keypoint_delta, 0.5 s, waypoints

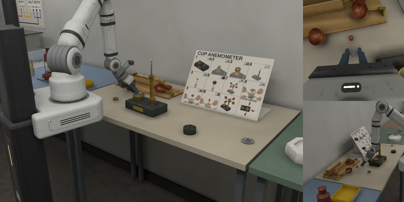R -105 549 1678, 47 79 39, 65 -2 -76, 27. Base. Camera 594, -1 34 94, 100 2 0

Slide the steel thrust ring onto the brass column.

R522351417569493410519489442 B500500500
